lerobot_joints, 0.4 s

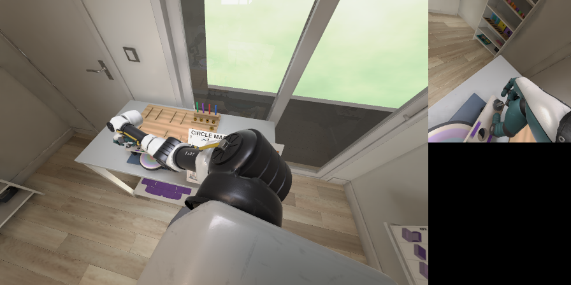R joints 43 13 48 28 -60 -33, 641 -312 897, 0 0 -100, 94 34 0, 25, tips 16 19 107, 17 75 108, 6 44 72, -10 41 63, -21 39 57. Torso joints 455. Base. Head -67 53. Camera 22 -72 1549, 23 -55 -80, -92 -39 0
{"j1.pos": 43.3, "j2.pos": 12.5, "j3.pos": 48.3, "j4.pos": 28.2, "j5.pos": -60.0, "j6.pos": -33.2, "grip.pos": 26, "thumb_x.pos": 16.3, "thumb_y.pos": 19.0, "thumb_z.pos": 107.5, "index_x.pos": 16.6, "index_y.pos": 74.6, "index_z.pos": 107.9, "middle_x.pos": 6.1, "middle_y.pos": 43.7, "middle_z.pos": 72.2, "ring_x.pos": -10.1, "ring_y.pos": 41.4, "ring_z.pos": 62.8, "little_x.pos": -21.1, "little_y.pos": 38.6, "little_z.pos": 57.0, "t1.pos": 454.8, "forward.pos": 0.0, "left.pos": 0.0, "turn_left.pos": 0.0, "pan.pos": -67.0, "tilt.pos": 53.1}

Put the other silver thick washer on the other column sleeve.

{"j1.pos": 43.1, "j2.pos": 17.4, "j3.pos": 52.7, "j4.pos": 34.7, "j5.pos": -66.2, "j6.pos": -37.6, "grip.pos": 26, "thumb_x.pos": 16.0, "thumb_y.pos": 19.4, "thumb_z.pos": 107.4, "index_x.pos": 16.8, "index_y.pos": 75.4, "index_z.pos": 107.2, "middle_x.pos": 6.1, "middle_y.pos": 43.4, "middle_z.pos": 73.7, "ring_x.pos": -10.1, "ring_y.pos": 41.4, "ring_z.pos": 64.8, "little_x.pos": -21.1, "little_y.pos": 38.6, "little_z.pos": 59.1, "t1.pos": 454.8, "forward.pos": 0.0, "left.pos": -0.1, "turn_left.pos": 0.0, "pan.pos": -67.0, "tilt.pos": 53.0}
